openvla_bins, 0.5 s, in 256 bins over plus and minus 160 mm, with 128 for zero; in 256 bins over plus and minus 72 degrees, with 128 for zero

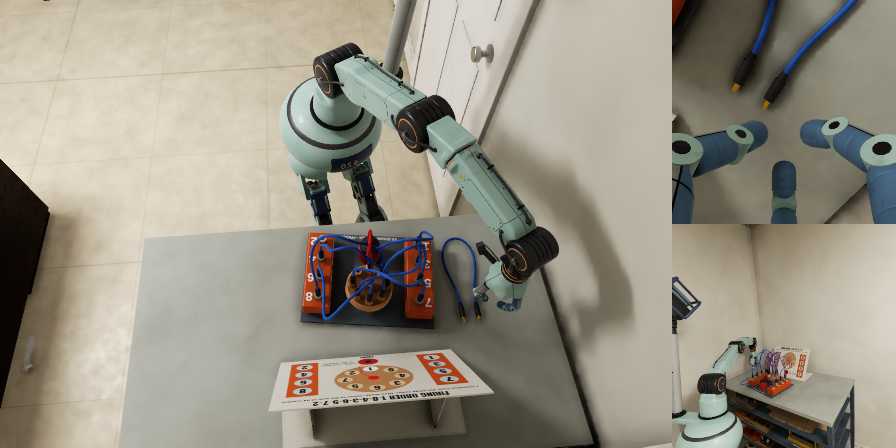R 378 173 1163, 0 49 87, 100 -9 5, 27, tips 0 -21 146, 19 11 147, -18 11 146. Base. Camera 1213, 0 -49 -87

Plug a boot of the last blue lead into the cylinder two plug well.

123 138 153 128 129 130 49 128 128 128 128 128 128 128 128 128 128 128 128
